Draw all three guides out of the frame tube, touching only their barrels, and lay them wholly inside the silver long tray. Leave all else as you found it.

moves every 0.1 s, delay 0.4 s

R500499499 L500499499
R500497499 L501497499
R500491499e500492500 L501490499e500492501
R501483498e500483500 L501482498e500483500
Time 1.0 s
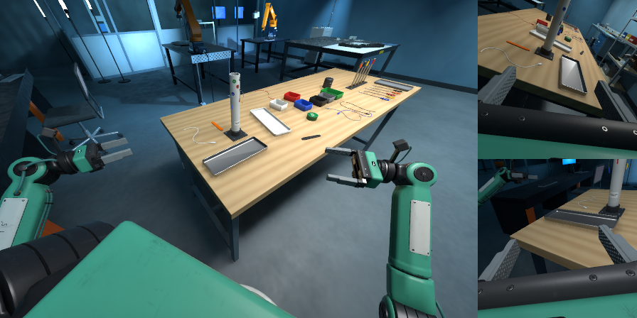C543 R571591343405507532531492595110e604639251 L409584355579507561561479424110e372623240

R501476498e500477501 L500476498e499477500
R501472498e501476503 L500472498e498476502
R500474499e501477502 L500474499e498477502
R500477499e501478501 L501477499e499479501
R500480499e500480500 L501479499e500480500
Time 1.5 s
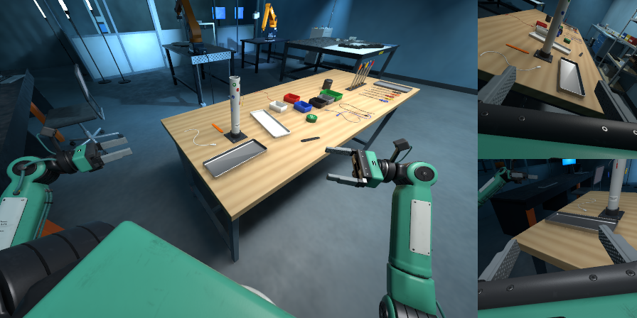C543 R571590343405507531531492595110e604639251 L409583355579507561561479424110e372623240

R501479499e499480500 L501479498e500480500
R501480499e499480500 L500479498e500480500
R500479498e500480500 L500479499e500480501
R500484498e499481498 L500483499e502482500
R500491499e498487498 L501490499e503487499
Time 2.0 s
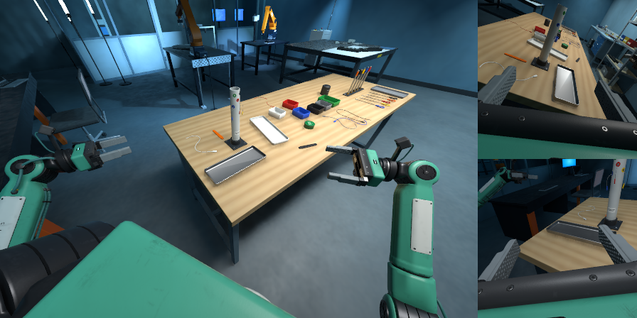C543 R571589343405507532531492595110e604638251 L409582355579507561561479424110e371622241

hold
hold
L500499499
hold
R501498498
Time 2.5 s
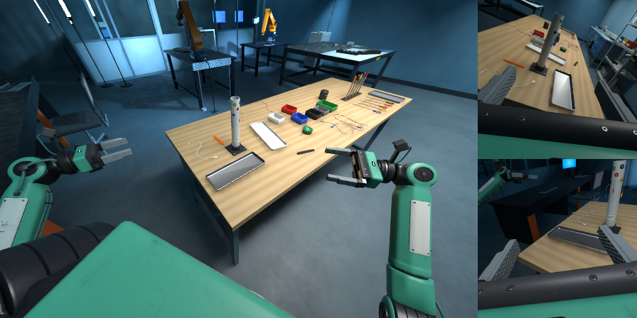C543 R571591343405507532531492595110e603639251 L409584355579507561561479424110e372623240

B501498504
B502493514
B505487528
B507481540
B510476551
B512472560
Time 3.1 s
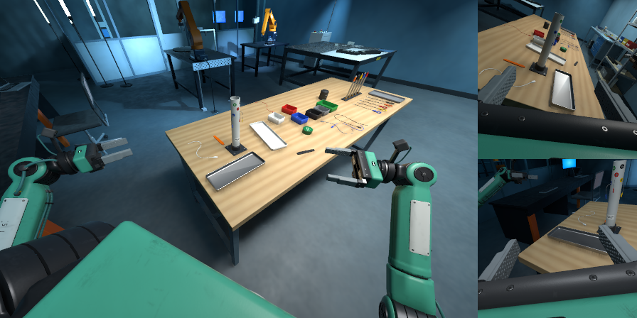C543 R571591343405508532531492595110e604639251 L409584355579507561561479424110e373623239

B513469569
B514467574
B515465577
B515465577
B515466576
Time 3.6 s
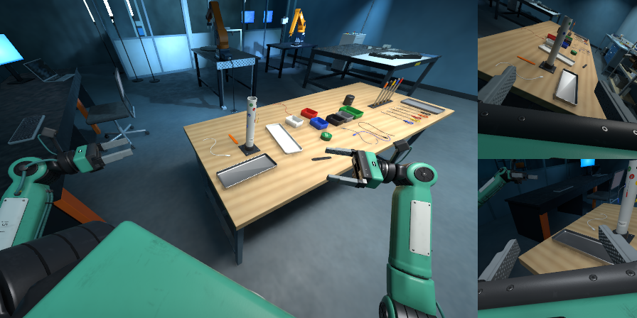C543 R571591343405507532531492595110e605639254 L409584355579507561561479424110e373623237

B514468571
B512470564
B510474555
B509479545
B506485534
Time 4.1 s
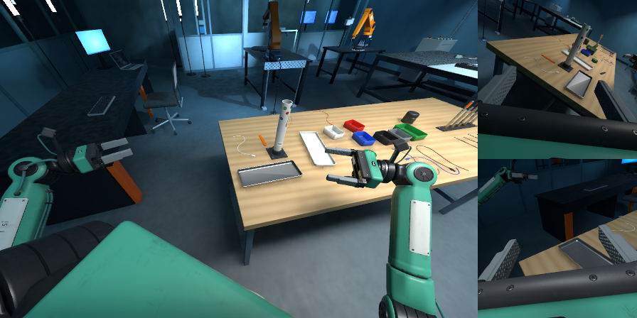C543 R571591343405507531531492595110e604639254 L409584355579507561561479424110e373623237

B503491520
hold
hold
hold
hold
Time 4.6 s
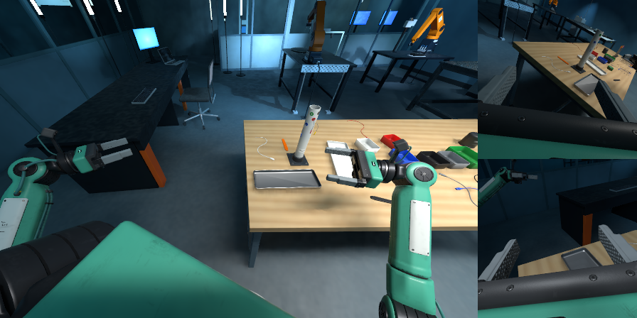C543 R571591343405507531531492595110e603639251 L409584355579507561561479424110e372623240

hold
hold
hold
R505500505499501498460
R511502512498502496460
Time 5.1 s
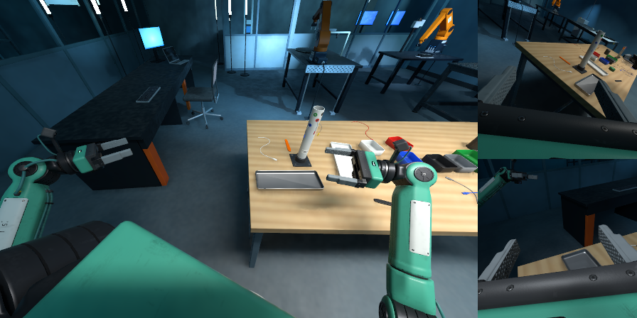C543 R571591343405507531531492595110e604639251 L409584355579507561561479424110e372623240

R519503523497504493460
R526505533495505491460
R531506540493506489460
R532507542493507488479
R533506543493508487500
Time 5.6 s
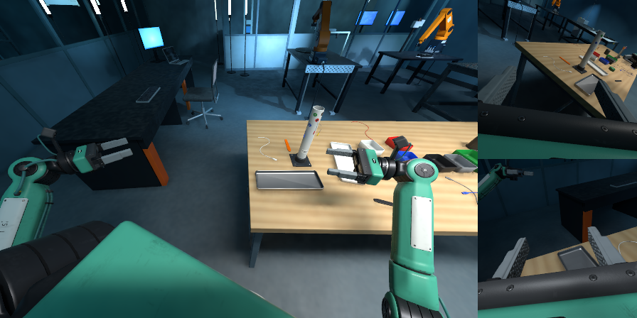C543 R575592348407514534533493594064e607635254 L409584355579507561561479424110e372623240

R534506543492508487500
R534506543492508488500
R533506543492509488500
R527507541493508489500
R519507537494507491500
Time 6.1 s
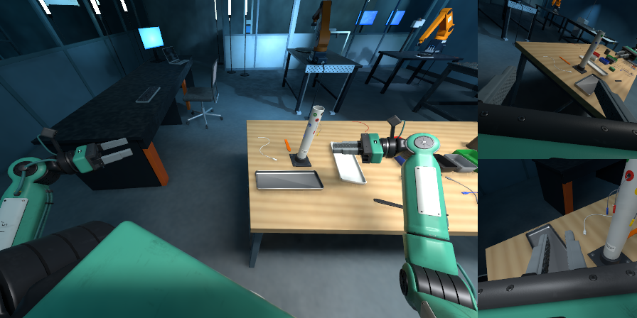C543 R592596371417538540542497591022e616616268 L409584355579507561561479424110e372623240

R505507529496505494500
R494507521
R489506513
R491503507
R495501502
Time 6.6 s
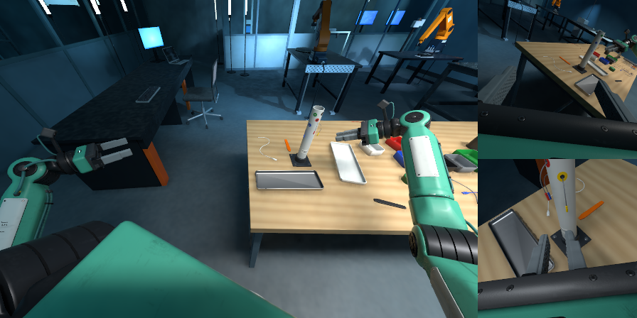C543 R603600391429556543552500585022e616596282 L409584355579507561561479424110e372623240

hold
hold
hold
hold
R500499498
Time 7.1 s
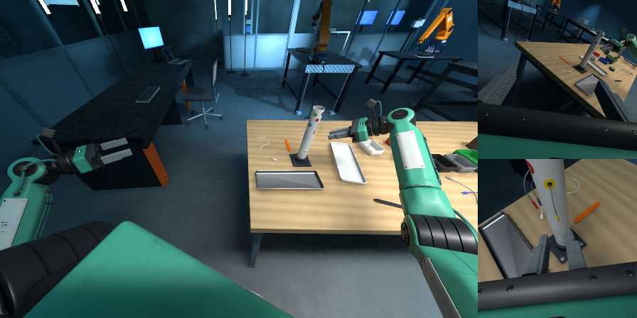C543 R599602395430556544553500585022e613595284 L409584355579507561561479424110e372623240

R500498497
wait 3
R499500500
R496503502
R492507505500499501500
R489509507
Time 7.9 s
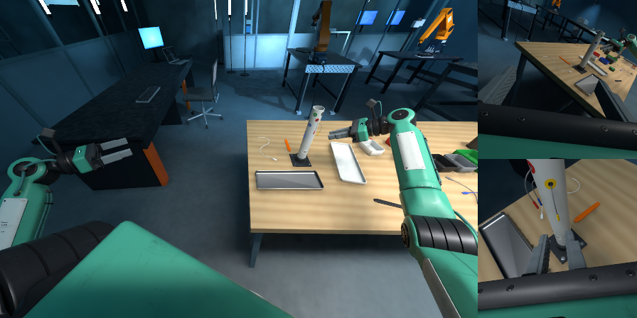C543 R599602395430556544553500585022e613596284 L409584355579507561561479424110e372623240

R486510509500499500500
R486510509500498500500
R488507508
R490503506
R493501503
